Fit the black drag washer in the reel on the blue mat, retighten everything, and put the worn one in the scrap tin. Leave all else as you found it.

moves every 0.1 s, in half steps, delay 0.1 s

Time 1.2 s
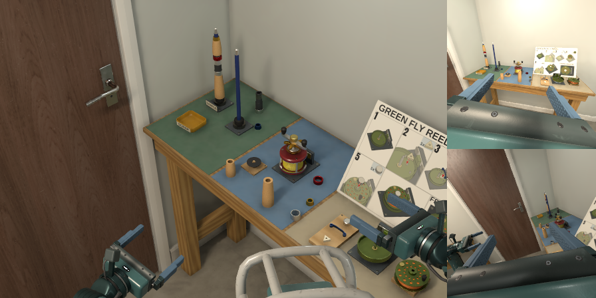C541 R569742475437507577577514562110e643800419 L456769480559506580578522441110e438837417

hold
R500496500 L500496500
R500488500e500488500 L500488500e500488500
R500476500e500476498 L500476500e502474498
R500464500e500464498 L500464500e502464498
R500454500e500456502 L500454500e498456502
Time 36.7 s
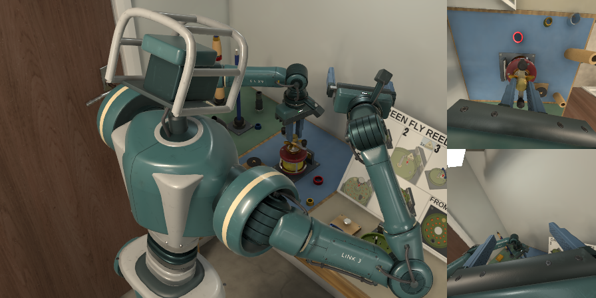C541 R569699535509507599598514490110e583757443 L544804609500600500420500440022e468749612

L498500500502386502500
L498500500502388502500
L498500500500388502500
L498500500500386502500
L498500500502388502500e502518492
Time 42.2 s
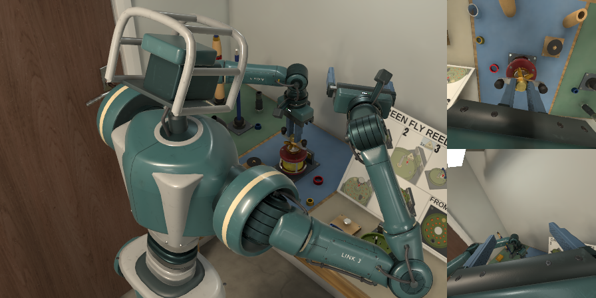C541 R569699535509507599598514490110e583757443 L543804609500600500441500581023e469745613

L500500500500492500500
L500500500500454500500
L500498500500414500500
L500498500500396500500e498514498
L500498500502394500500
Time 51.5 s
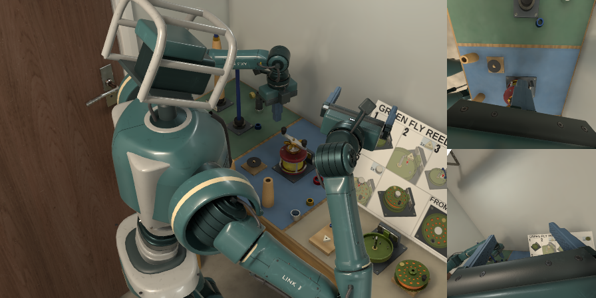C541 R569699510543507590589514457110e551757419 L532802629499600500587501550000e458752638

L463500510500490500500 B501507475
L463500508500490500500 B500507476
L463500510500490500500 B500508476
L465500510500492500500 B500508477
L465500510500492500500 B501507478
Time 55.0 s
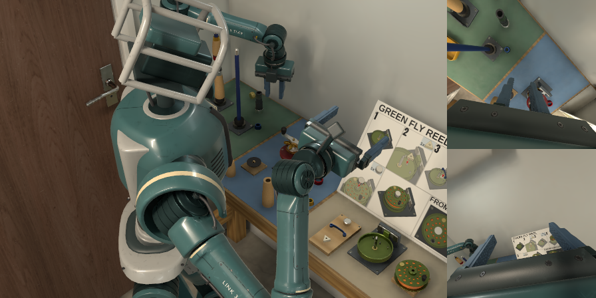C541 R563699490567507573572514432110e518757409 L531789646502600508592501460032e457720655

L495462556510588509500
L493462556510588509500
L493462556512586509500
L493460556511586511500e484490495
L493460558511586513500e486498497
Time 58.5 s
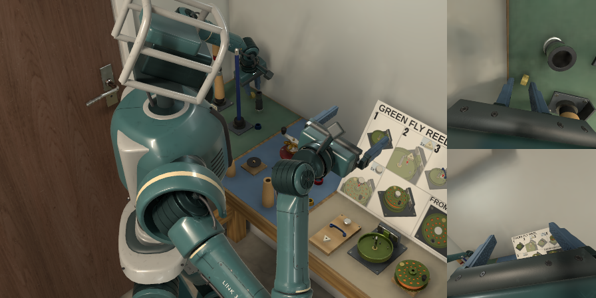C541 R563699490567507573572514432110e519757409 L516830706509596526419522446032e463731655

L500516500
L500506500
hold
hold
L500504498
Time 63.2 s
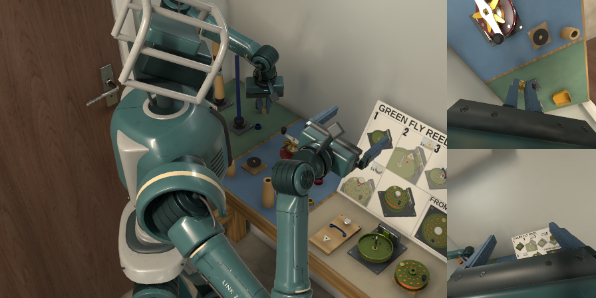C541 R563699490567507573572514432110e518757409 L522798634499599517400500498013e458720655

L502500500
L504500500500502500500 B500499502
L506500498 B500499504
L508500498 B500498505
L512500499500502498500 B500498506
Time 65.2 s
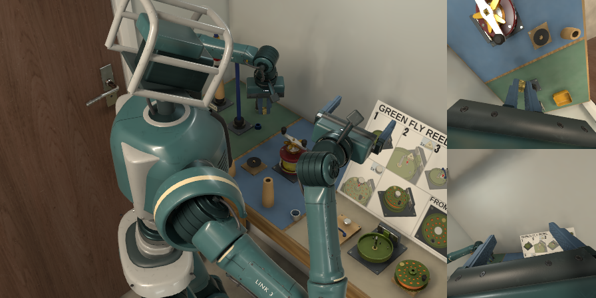C541 R567699501554507584583514446110e537757413 L523798634499598517400500498013e451740648

L536500494500510500500e532520498 B500493523
L539500492500510500500e536524496 B500493524
L539500492500510500500e538526494 B500492525
L539500490500510500500e540522494 B500492524
L541500490500510500500 B500492525
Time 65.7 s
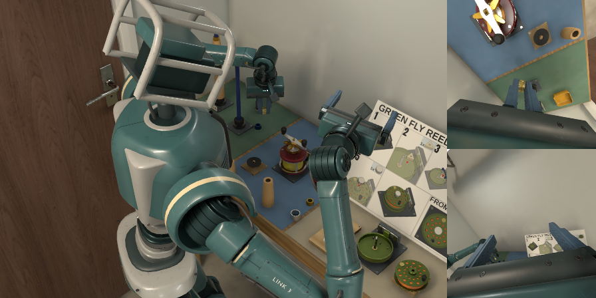C541 R569699508546507589587514454110e546757417 L523798635500599517400500498013e450746642

L540500492500510500500 B500492525
L539500492500510500500 B500492525
L539500492500510498500 B500492525
L540500492500510498500 B499492525
L539502492500510500500 B499492524
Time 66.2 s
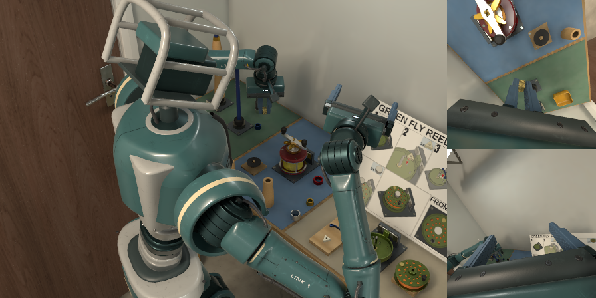C541 R570699514537507592591514462110e556757421 L523798635500598517400500498013e449751636

L539500492500510500500 B500492524
L539500492500510500500 B500492524
L539500492500510500500 B500493524
L537500492500510500500 B500493524
L534500494500508500500 B500493523
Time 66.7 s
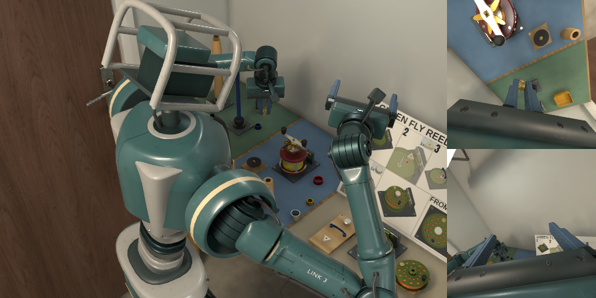C541 R570699520529507595594514470110e565757427 L523798635500599517400500498013e448754630

L535500492500508500500 B500493522
L535500492500508500500 B500493521
L532500494500508498500 B500493520
L530500494500508498500 B500494519
L528500494500508500500 B500494518
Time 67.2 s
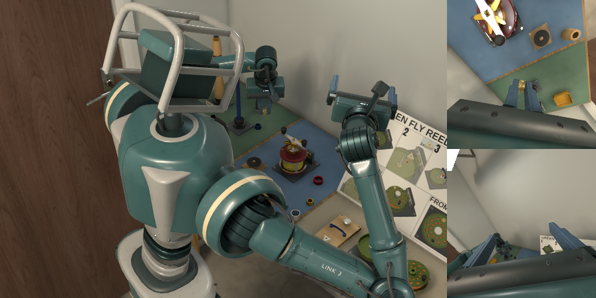C541 R570699526521507597597514478110e572757432 L523798634500599517400500498013e448755624

L526500495500508500500 B500495517
L524500495500506500500 B500495516
L524500495500506500500 B500495515
L522500495500506500500 B499495514
L522500495500506500500 B499496513
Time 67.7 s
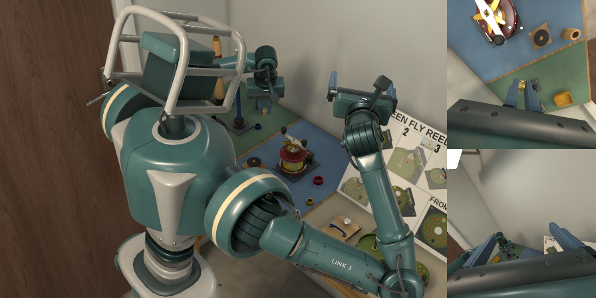C541 R570699530515507599598514484110e578757437 L523798635500599517400500498013e449755620

L518500497502504500500 B500497512
L514500497500504500500 B500497510
L512500499 B500497509
L512500499500502500500 B500497507
L510498499 B500498506
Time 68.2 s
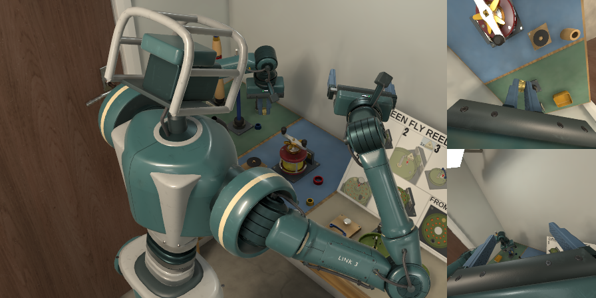C541 R569699533511507599598514488110e581757440 L522798635499599517400500498013e449755617

L508500498500502500500 B500499504
B500499503
hold
L500500498
hold
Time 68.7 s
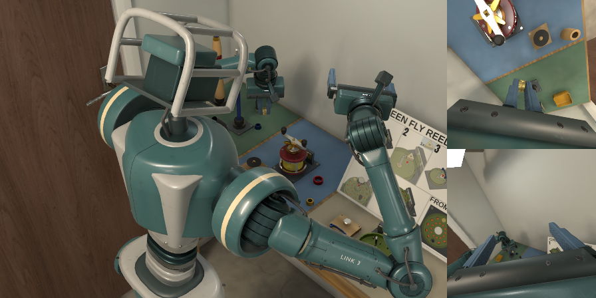C541 R569699533510507599598514489110e582757441 L523798634499599517400500498013e449755616

L500500500
hold
hold
L490522501504504500500
L478544501510510499500
L468564502514514499500
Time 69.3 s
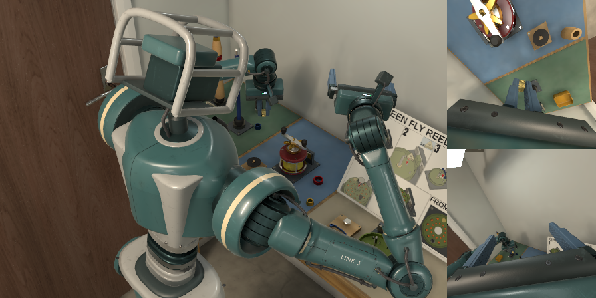C541 R569699533510507599598514489110e582757441 L521801635500598519400500500013e448756616

L464574504516516499500
L462580502516516499500
L466578502514514499500
L476570503510510499500
L486562501506506498500
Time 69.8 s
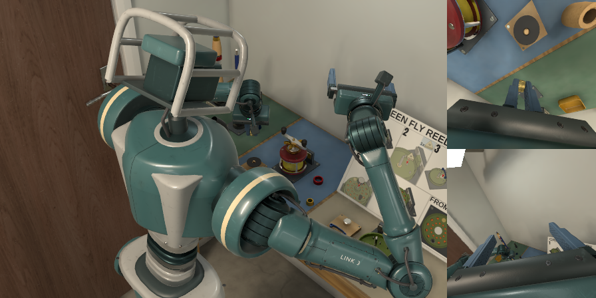C541 R569699533510507599598514489110e582757441 L512821635504595532401500513013e436761615

L494554500
L500546498
L500532500
L500522500
L500510500
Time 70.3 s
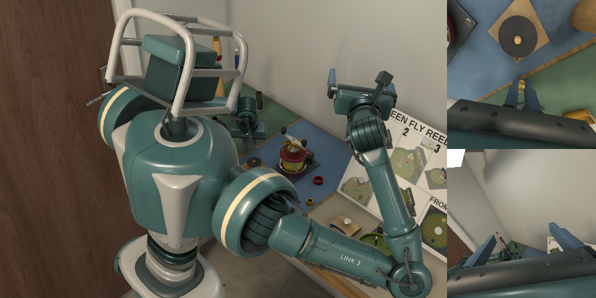C541 R569699533510507599598514489110e582757441 L511833635505594534401500515013e435766612

hold
L500502500
hold
L500502500500500500523
hold
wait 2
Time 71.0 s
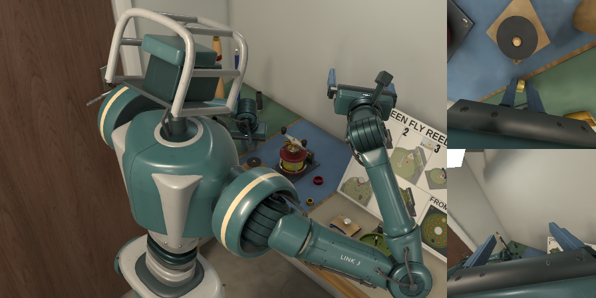C541 R569699533510507599598514489110e582757441 L511834635505594534401500515025e435766612

hold
hold
L500494500500498500500
L500472500500494498500
L500450500498484492500
L498454500491458479500
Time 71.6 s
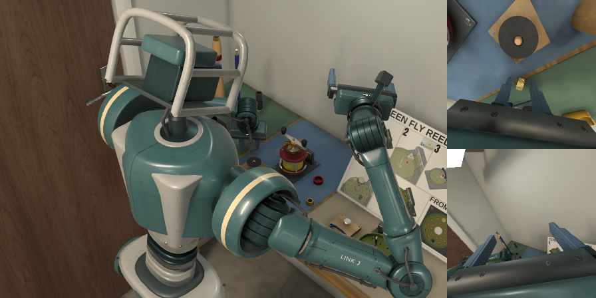C541 R569699533510507599598514489110e582757441 L511832635505594534401501513036e435765613

L496472502486434467500
L498486500484422463500
L496492502482418461500e471516486
L498496500480420463500
L496496500478418465500
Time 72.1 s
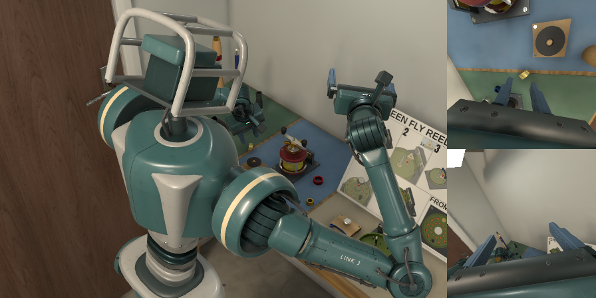C541 R569699533510507599598514489110e582757441 L511824635515595528414526456036e428766612

L496494500476418467500
L496494502474420466500
L498496500470420468500
L498496500468420470500
L498496500466420472500
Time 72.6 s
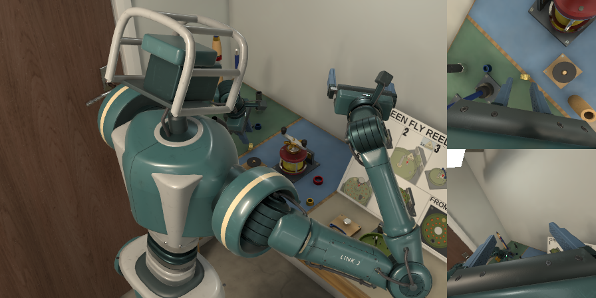C541 R569699533510507599598514489110e582757441 L510823636526594521471528409036e421769608

L496496500465422474500
L496496500463422476500
L496496500461422476500
L496498500459422478500e487524479
L498498500455422477500
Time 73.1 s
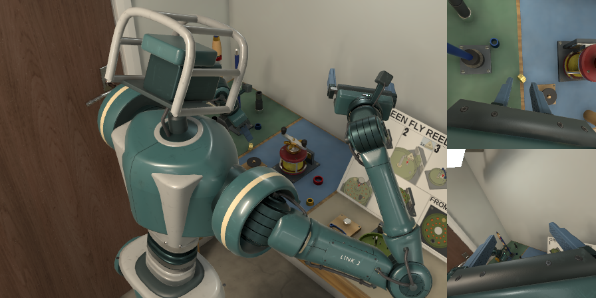C541 R569699533510507599598514489110e582757441 L509821635539591512551489414036e416772604

L498498500453424479500
L496496500453426481500
L496498500451426485500
L496498500449428485500
L496498500447430485500
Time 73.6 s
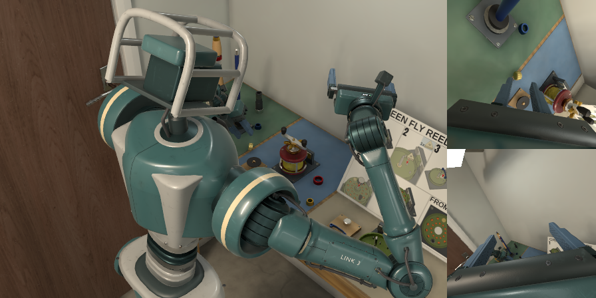C541 R569699533510507599598514489110e582757441 L508821636550586504585451481036e413779598

L496498502445428487500
L498498500443430489500e508528472
L498498500440432491500
L496498500438432491500
L496498500438434493500
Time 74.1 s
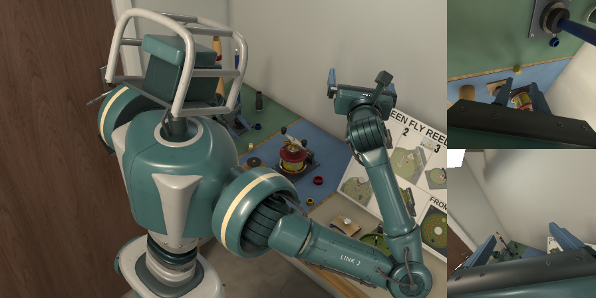C541 R569699533510507599598514489110e582757441 L507820636561579496565453560036e414785592

L496500500436436492500
L496506500438442495500
L496520500456460498500
L498530502474476499500
L500522500
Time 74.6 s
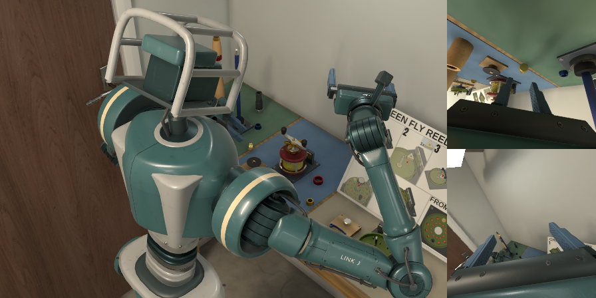C541 R569699533510507599598514489110e582757441 L506822636569572490519495598036e416790586

L500508500498498500500
L500500500500500500500
hold
L502502500
L512514501
L522526501
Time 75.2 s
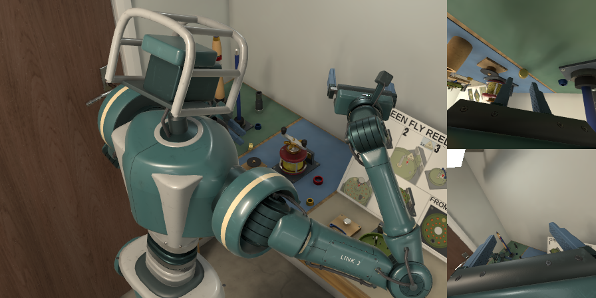C541 R569699533510507599598514489110e582757441 L506825636570571489515500599036e417791585

L524532501
L518530501
L510526501
L504522500
L500514498
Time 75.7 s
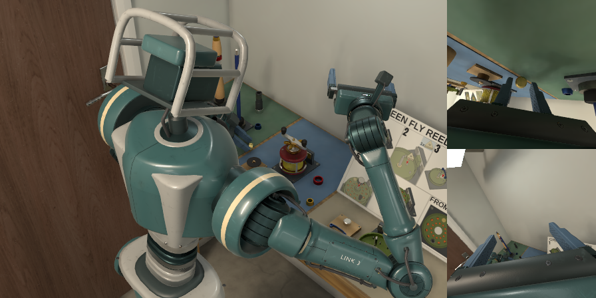C541 R569699533510507599598514489110e582757441 L511833636570571489515500599036e422792585

hold
L500500500
hold
L500500500500500500464
hold
hold
